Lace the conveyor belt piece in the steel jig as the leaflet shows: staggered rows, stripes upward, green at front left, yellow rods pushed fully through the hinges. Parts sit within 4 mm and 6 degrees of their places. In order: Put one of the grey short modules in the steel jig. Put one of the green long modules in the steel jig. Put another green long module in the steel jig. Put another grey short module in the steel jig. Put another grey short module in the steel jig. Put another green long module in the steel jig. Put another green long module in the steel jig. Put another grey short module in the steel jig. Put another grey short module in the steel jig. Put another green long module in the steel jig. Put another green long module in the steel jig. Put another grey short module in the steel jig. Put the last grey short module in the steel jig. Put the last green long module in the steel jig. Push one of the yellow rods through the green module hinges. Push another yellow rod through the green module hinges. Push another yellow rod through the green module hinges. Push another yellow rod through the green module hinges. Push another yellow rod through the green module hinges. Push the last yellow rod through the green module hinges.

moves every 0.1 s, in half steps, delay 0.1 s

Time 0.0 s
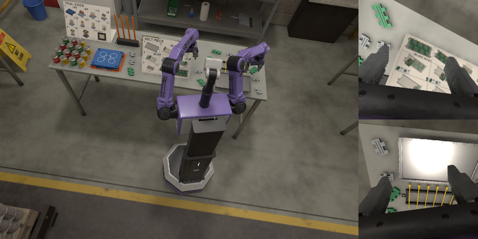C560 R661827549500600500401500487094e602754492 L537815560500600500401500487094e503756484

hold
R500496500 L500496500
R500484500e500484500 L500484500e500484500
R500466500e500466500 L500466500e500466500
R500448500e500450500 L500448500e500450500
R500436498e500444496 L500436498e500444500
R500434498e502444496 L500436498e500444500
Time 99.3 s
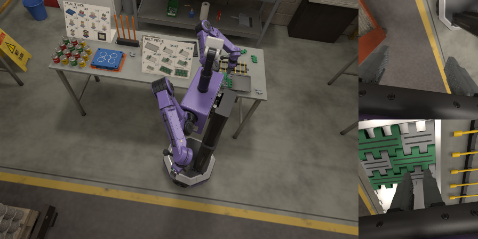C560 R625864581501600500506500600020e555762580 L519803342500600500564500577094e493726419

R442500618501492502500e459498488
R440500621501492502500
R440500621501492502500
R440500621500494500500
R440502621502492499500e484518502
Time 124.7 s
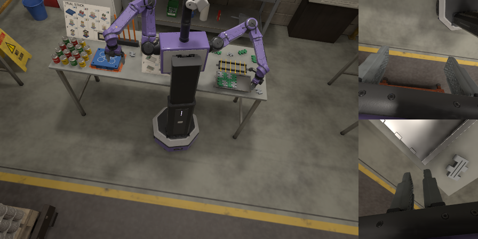C560 R675864537500600500563500578020e648770606 L410803532500600500599500483094e463726593

R568500534500452500500
R568500534500452500500
R564500531500452500500
R558504530501452498500
R551508526501452498500
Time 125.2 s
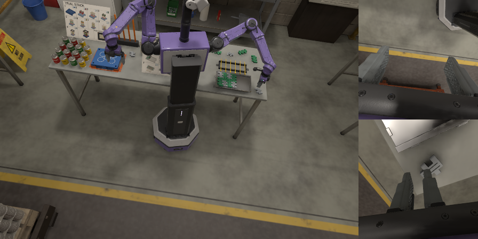C560 R689864544500600500532500595020e648771607 L410803532500600500599500483094e463726593

R545516524501452498500
R541522519500452500500
R531534516500454500500e511524490
R522542510500458500500
R511540507500466500500
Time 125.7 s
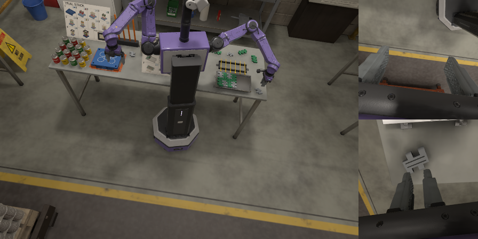C560 R699867549500600500497500600020e650774605 L410803532500600500599500483094e463726593

R503534503500474500500
R502520501501484498500
R500510500
hold
R500500500500500500500
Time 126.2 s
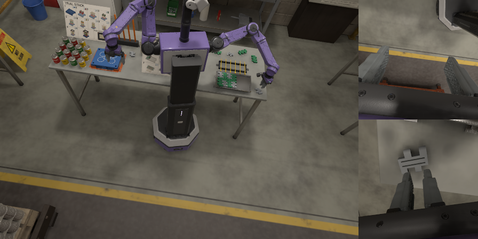C560 R700874550500600500479500598020e651777603 L410803532500600500599500483094e463727593

hold
hold
R508516500
R514532502
R518544501
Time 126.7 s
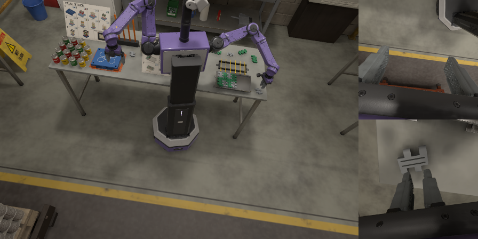C560 R701875550500600500479500598020e651777603 L410803532500600500599500483094e463727593

R518546503
R514540502
R508536502
R502532501
R500528500
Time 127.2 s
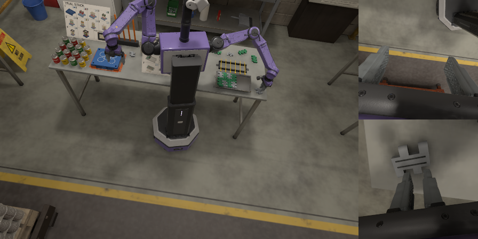C560 R704884550500600500479500598020e654781598 L410803532500600500599500483094e463727593

R500520500
hold
hold
R500500500
R500500500500500500480
hold
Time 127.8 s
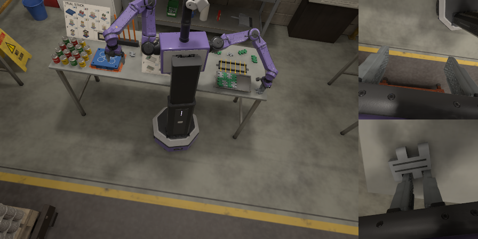C560 R704887550500600500479500598020e655783597 L410803532500600500599500483094e463727593

hold
hold
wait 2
R500476500
R498450499
R498416499500506500500
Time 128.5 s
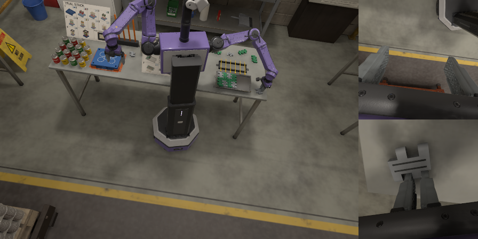C560 R704886550500600500479500598013e654782598 L410803532500600500599500483094e463727593

R491396502500512500500
R471394515500516500500
R442408532499520502500
R413440548499520502500
R394466557499520502500e437452576
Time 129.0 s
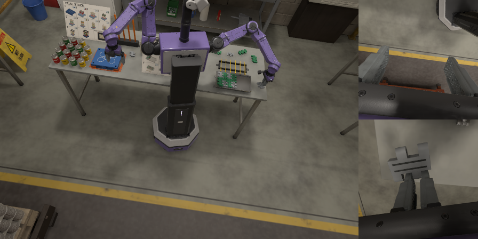C560 R700867552501600500487500599013e649774606 L410803531500600500599500483094e463727593

R384486563501518502500e431458575
R380496564501518502500
R379500566501518502500
R380504564499516502500
R387514559499518502500
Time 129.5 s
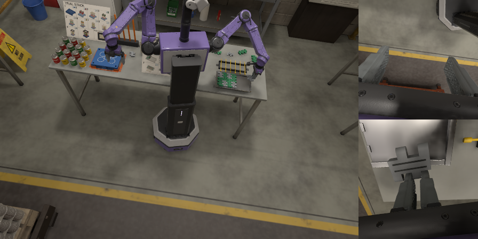C560 R677863565501600500501500600013e634764622 L410803532500600500599500483094e463726593

R399526552499518502500e439478536
R429540535501516502500e472496520
R460544520
R484534506499506502500
hold
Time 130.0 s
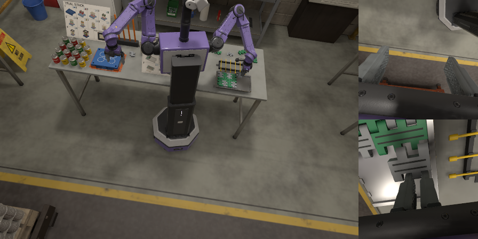C560 R659868574500600500512500599013e624760628 L410803532500600500599500483094e463726593

R500506500
hold
hold
hold
R502500499
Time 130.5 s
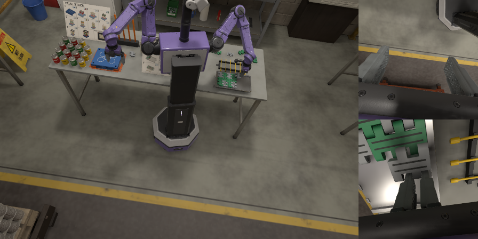C560 R658871575500600499513501599013e624761628 L410803532500600500599500483094e463726593

R507502498
R511504497
R513504497500498500500
R513506497
R513506497
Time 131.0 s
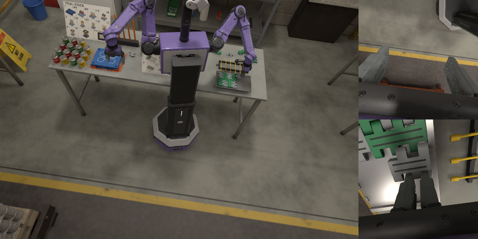C560 R660871574500600499513501599013e625761628 L410803532500600500599500483094e463726593

R513506497
R513504497
R509506496
R509510498
R504512499
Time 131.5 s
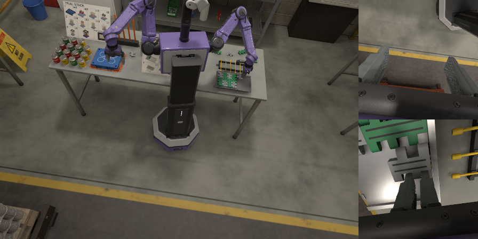C560 R662873574500600499513501599013e628763627 L410803532500600500599500483094e463726593

R502514501
R501512502
R500508506
R496504507
R490502506
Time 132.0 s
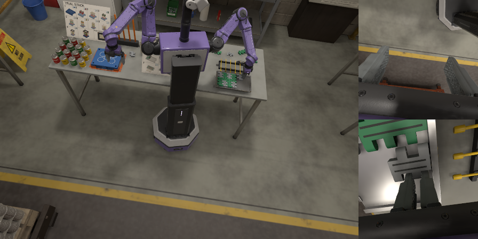C560 R663875574500600499513501599013e629764626 L410803532500600500599500483094e463726593

R487502503
R487502503
R487504503
R489506503
R491506502
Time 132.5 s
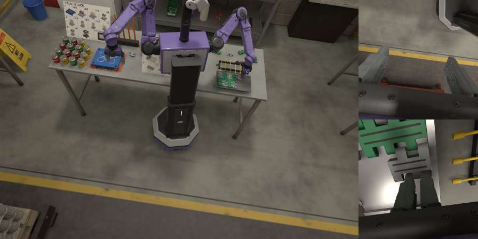C560 R661876574500600499513501599013e628763627 L410803532500600500599500483094e463726593

R495508503
R498506501502500501500
hold
R499502502
hold
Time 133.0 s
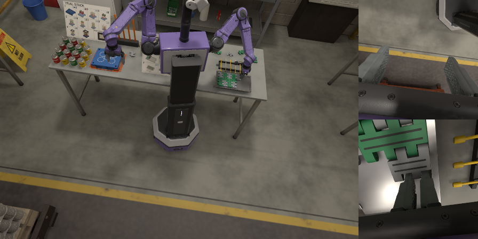C560 R660877575500600500512500599013e629763626 L410803531500600500599500483094e463726593

hold
R499500502500500500510
R499500502500500500507
R500500500
hold
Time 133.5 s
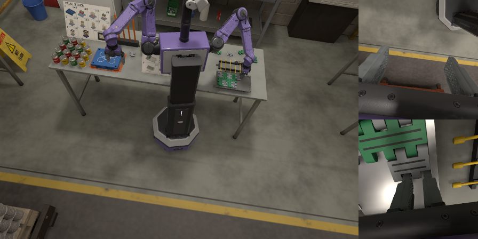C560 R660877575500600500512500599020e629763626 L410803532500600500599500483094e463726593

hold
hold
R500478500
R501454504500502500500
R505432520500508500500e449468520
R510428542500518500500e433464526
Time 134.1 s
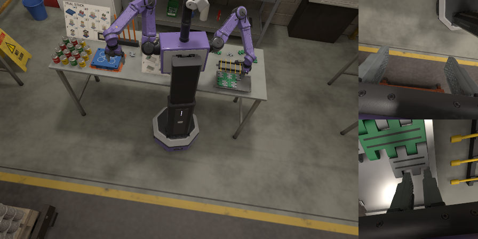C560 R660871576500600500514500599020e625760628 L410803532500600500599500483094e463726593

R515444568500528500500e428468529
R518466589500538500500e436476523
R524486607500542500500e443486522
R529496619500542500500e449496522
R529498625500538500500e453502521
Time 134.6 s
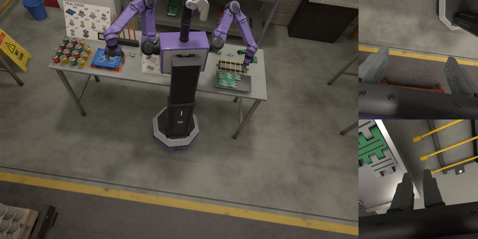C560 R663864592500600500535500594020e614756632 L410803532500600500599500483094e463726593

R529498627500538500500e460508520
R527498627500536500500e466512518
R527500627502538501500e475518518
R528500629502536499500
R529500627502538499500
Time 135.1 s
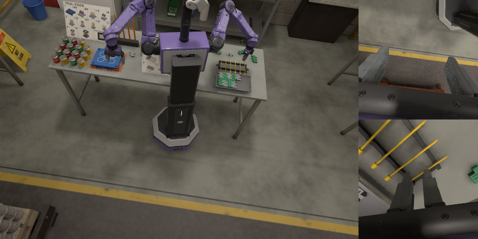C560 R670864621500600499562501579020e604759637 L410803532500600500599500483094e463726593

R529500627501536498500e492528514
R527502625500538500500e500534515
R528506623500540500500e507540514
R525512618502542501500e515542512
R524526606502540499500e522550512
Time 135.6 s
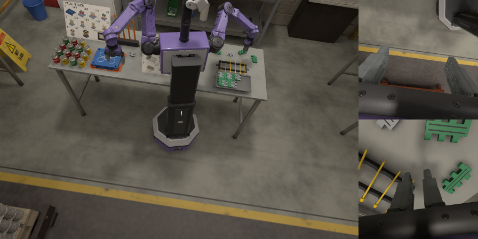C560 R676864648500600499581501559020e604766640 L410803532500600500599500483094e463726593

R520540588502536499500e522554510
R514548557501528498500
R508548531502520499500
R504534509502512499500
R501518502
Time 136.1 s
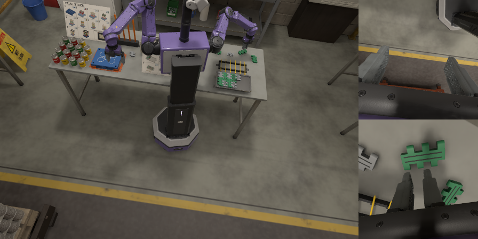C560 R678873660500600499591500542020e608775642 L410803532500600500599500483094e463726593

hold
hold
hold
R504516493
R509532488500502500500
R510544484
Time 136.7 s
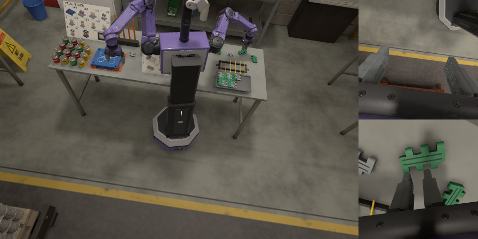C560 R679874660500600500591500541020e609776642 L410803532500600500599500483094e463726593

R510544486
R506540491
R503536495
R501532498500500500500
R500530500e506528502
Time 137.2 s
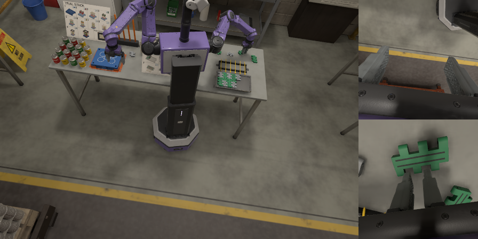C560 R680883657500600500592500540020e612781641 L410803532500600500599500483094e463726593

R500520500
hold
R500502500
hold
R500500500500500500480
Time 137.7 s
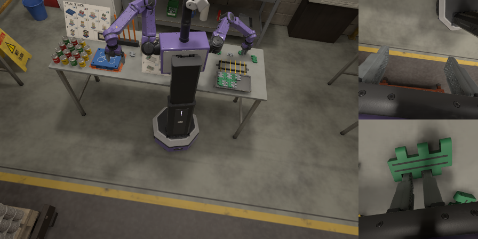C560 R680887657500600500592500540020e613785641 L410803532500600500599500483094e463727593

hold
hold
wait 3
R500476500
R500452500500498500500
R500418500500490500500
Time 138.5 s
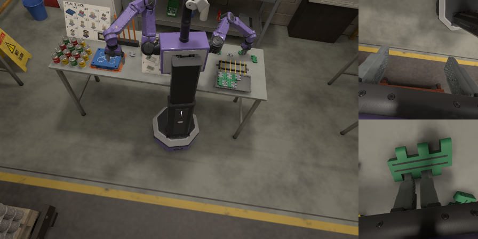C560 R680887657500600500592500540013e613785641 L410803532500600500599500483094e463727593

R496398491500482500500e476432498
R491398464500474500500e472426495
R485412432500470500500e469426492
R476442403499466502500e472434489
R473464383498466501500
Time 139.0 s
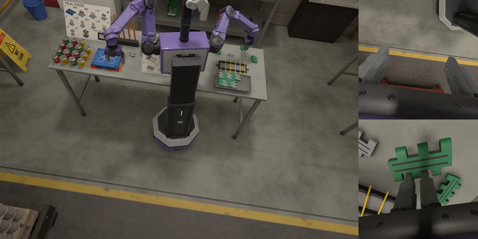C560 R679867651501600501584499554013e607767640 L410803532500600500599500483094e463726593

R469484372498466501500
R470492370498468501500e496462484
R468498370498470501500e504470485
R468500370498470499500e508476486
R468500370500470500500e517478484
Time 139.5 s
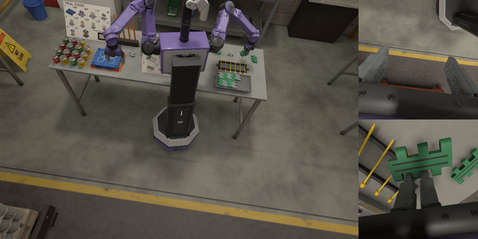C560 R674863627500600500571500571013e605760637 L410803532500600500599500483094e463726593

R470500368500470500500
R470500368500472500500
R470500370498472501500e537488479
R468500370498472501500e543496478
R467498372498470501500e547502477
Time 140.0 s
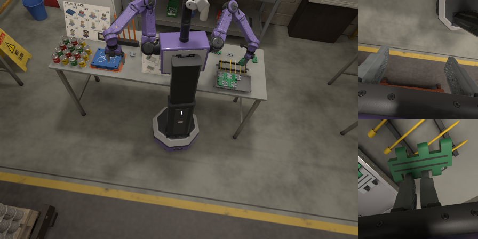C560 R667863600500600501554499584013e611755633 L410803532500600500599500483094e463726593

R467498372500470500500e557506472
R469500372500470500500e562510469
R470502370498468499500e569518464
R471506373498468499500e575526460
R471516381498468499500
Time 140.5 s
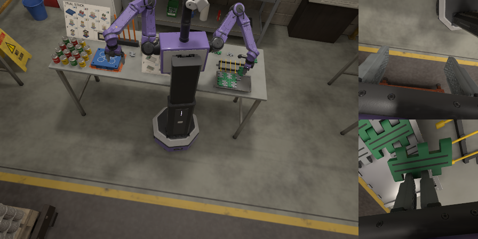C560 R661863572500600501534499594013e623757627 L410803532500600500599500483094e463726593

R474526394498470499500
R480536425498476499500
R489540456498482499500
R496530482
R499516496500496500500
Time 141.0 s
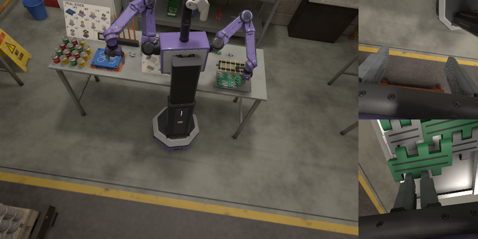C560 R656869552500600500515500599013e638763617 L410803531500600500599500483094e463726593

hold
hold
hold
R500500500
R504502501
R508504500
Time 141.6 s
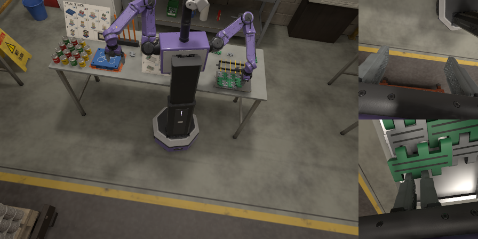C560 R656871552500600500513500599013e640765616 L410803531500600500599500483094e463726593

R511506499
R513506499
R513506499500498500500
R513506499
R511508499
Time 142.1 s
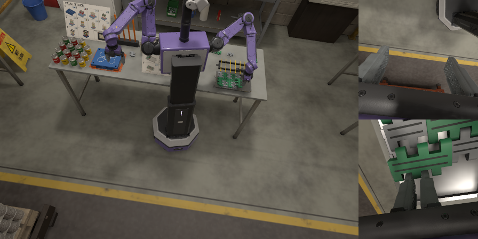C560 R658872552500600500513500599013e640765615 L410803532500600500599500483094e463726593

R508510500
R506512500
R502514501
R501512502
R499508504
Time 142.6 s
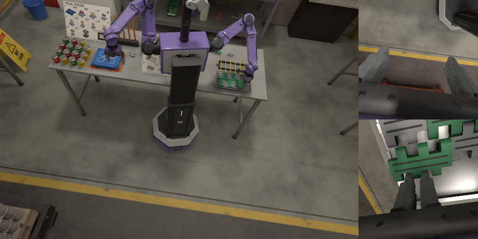C560 R660875551500600500513500599013e642767614 L410803532500600500599500483094e463726593

R497504505
R491502504
R489502503
R487502503
R487504503
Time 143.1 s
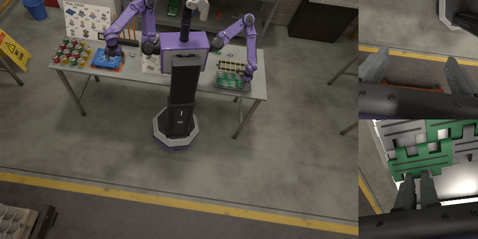C560 R659876552500600500513500599013e642767614 L410803532500600500599500483094e463726593

R487504503
R491506502
R496508501
hold
R500504500
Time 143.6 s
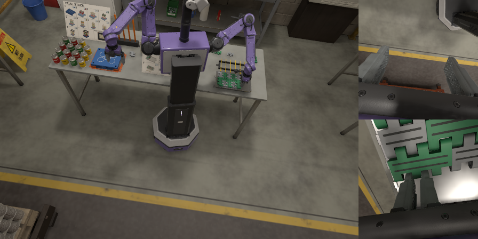C560 R657877552500600500513500599013e642767614 L410803532500600500599500483094e463726593

hold
hold
R498500499500500500510
R498500499500500500507
hold
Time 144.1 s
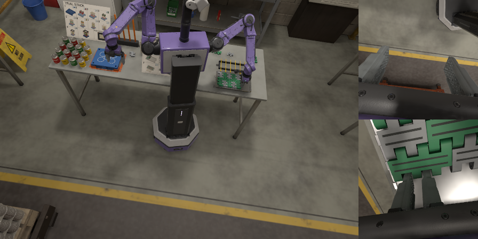C560 R657877552500600500513500599023e642767614 L410803532500600500599500483094e463726593

R500500500
hold
hold
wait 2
R500474500
R503450505
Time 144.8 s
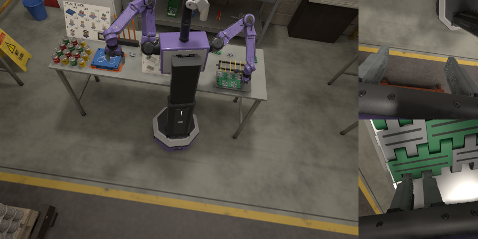C560 R657877552500600500513500599020e642766614 L410803532500600500599500483094e463726593

R514430524e454470540
R528430551e440466548
R545448582500498500500e432470553
R558468602e436476547
R567488617e446486540
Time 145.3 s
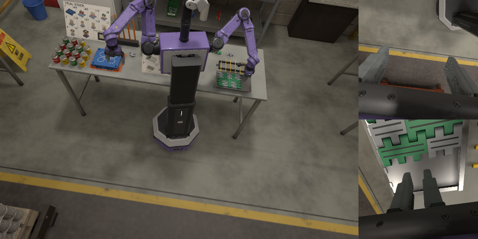C560 R662865561500600500512500599020e633761621 L410803532500600500599500483094e463726593

R571496622500498500500e456494532
R571500622e464500528
R571500622500498500500e471506523
R569498622502498501500e480512520
R569498622
